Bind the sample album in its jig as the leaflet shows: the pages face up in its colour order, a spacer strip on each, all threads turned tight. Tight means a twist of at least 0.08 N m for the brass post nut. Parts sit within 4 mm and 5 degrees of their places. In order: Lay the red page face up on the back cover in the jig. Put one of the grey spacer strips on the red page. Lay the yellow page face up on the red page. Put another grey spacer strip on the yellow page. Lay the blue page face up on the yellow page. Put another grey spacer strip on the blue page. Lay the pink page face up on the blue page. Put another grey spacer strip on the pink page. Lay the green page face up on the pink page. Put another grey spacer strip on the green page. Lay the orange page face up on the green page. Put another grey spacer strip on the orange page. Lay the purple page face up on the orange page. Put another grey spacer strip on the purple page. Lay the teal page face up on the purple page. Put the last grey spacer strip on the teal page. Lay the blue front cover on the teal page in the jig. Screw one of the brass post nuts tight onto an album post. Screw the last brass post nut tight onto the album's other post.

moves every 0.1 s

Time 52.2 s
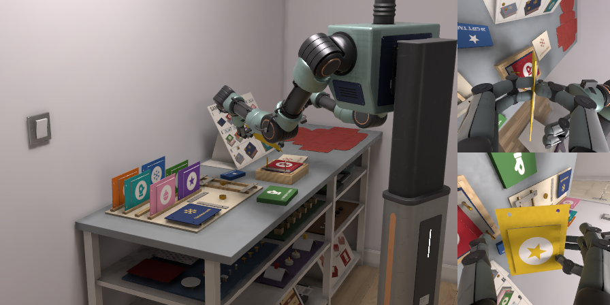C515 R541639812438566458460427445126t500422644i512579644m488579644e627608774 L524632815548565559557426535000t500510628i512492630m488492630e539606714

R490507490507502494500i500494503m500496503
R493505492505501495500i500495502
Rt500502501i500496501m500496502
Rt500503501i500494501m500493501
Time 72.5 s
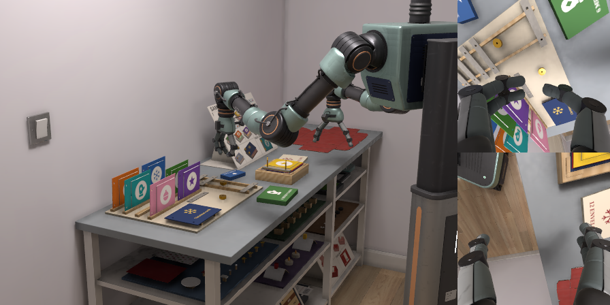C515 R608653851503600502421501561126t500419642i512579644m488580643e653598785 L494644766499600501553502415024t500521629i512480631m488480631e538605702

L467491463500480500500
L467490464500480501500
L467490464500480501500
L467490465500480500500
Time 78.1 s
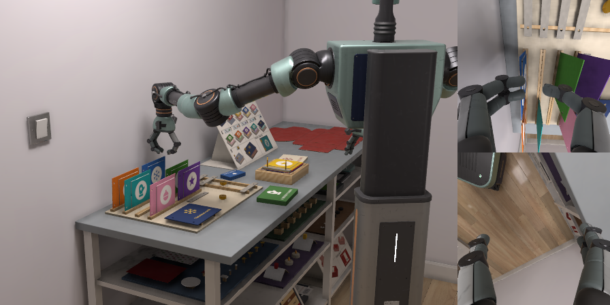C515 R637668845503600500451501587126t500419642i512579644m488580643e653612767 L438648787498600501588502452024t500521629i512480631m488480631e486592721

hold
hold
hold
hold
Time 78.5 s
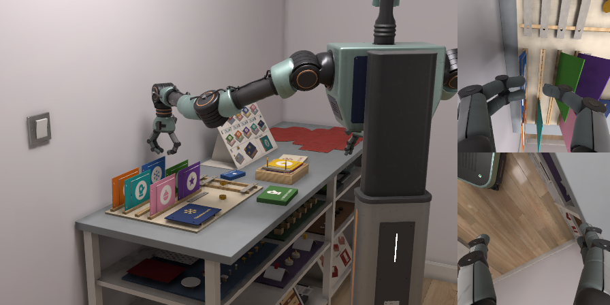C515 R637668845503600500451501587126t500419642i512579644m488580643e653613767 L438648787498600501588502452024t500521629i512480631m488480631e485593721

hold
hold
hold
L493503502t500498500i500501500m500501500
L486508505t500496499i500502499m500502499
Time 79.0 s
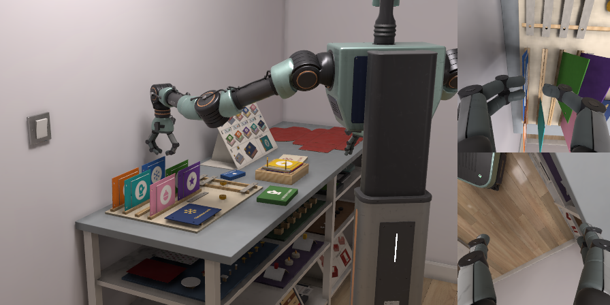C515 R637668845503600500451501587126t500419642i512579644m488580643e653613767 L437649787498600501588502452024t500521629i512480631m488480631e486593723

R501500499 L487513507t500496500i500503500m500503500
L491516505500500501500t500499500i500501500m500501500
L496517501t500498499i500502499m500502499
L500515499t500501500i500501500m500501500
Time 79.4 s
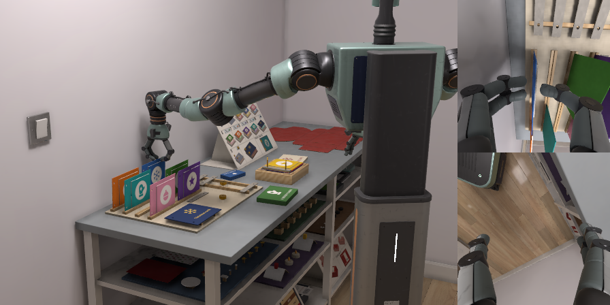C515 R637668845503600500451501587126t500419642i512579644m488580643e653613767 L432656790498600501588502452018t500518629i512482630m488482630e490593732

L501509498t500499500i500502500m500502500
Lt500499501i500502501m500502501
Lt500499500i500501500m500501500
Lt500499500i500501500m500501500
Li500502499m500502499
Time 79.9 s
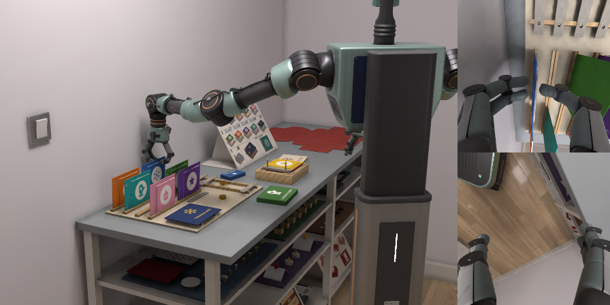C515 R637668845503600500451501587126t500419642i512579644m488580643e653613767 L432659790498600501588503452015t500517629i512484631m488484630e490594733

Lt500496500i500505500m500505500
hold
Lt500496500i500504500m500504500
Lt500497500i500505500m500505500
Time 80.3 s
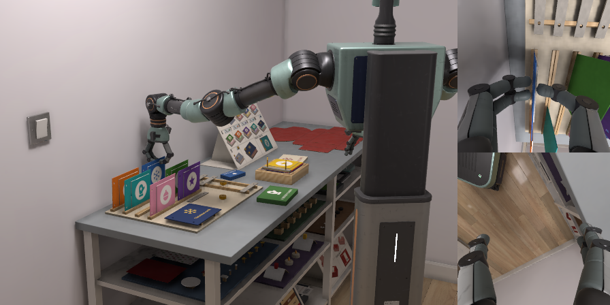C515 R637668845503600500451501587126t500419642i512579644m488580643e653613767 L432659790498600501588503452007t500513629i512489630m488489630e490594733

Lt500497500i500505500m500505500
Lt500497500i500505500m500505500
Lt500501500i500500499m500500499
Lt500499499i500501499m500501499
Lt500496497i500503498m500503498
Lt500494497i500504498m500504498
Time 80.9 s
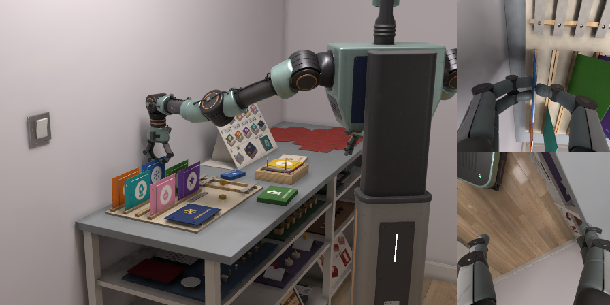C515 R637668845503600500451501587126t500419642i512579644m488580643e653613767 L432659790498600501588503452000t500510629i512493630m488493630e490594733

Lt500495497
Lt500495497i500505498m500504498
Lm500505498
hold
R501498499
R501494499e500493502 L502493499e500495501
R501486499e500485502 L502485498e500487501
R501478499e500479501 L501477498e500480500
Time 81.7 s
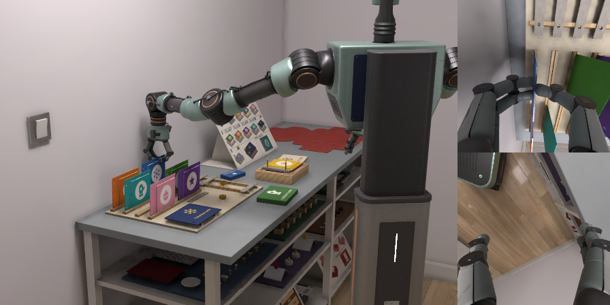C515 R637667845503600500451501587126t500419642i512579644m488580643e653611767 L432657790497600501588503452000t500510629i512493630m488493630e490592732

R501473498e500477501 L502473498e500478500
R501474498e500477502 L502473498e500478501
R501477499e500477502 L502476498e501478502
R501483499e501477502 L502482499e502479503
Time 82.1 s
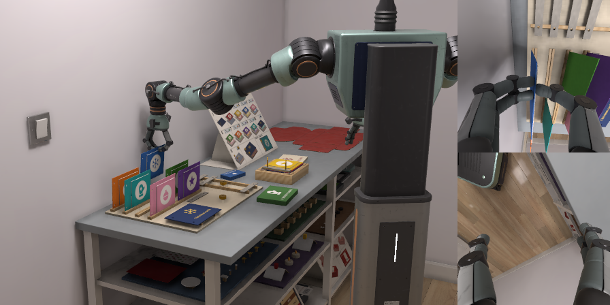C515 R637655845503600500451501587126t500419642i512579644m488580643e653602767 L432646789497600501588503452000t500510628i512493630m488493630e490583732

R501490499e501482501 L502490499e503485504
hold
hold
hold
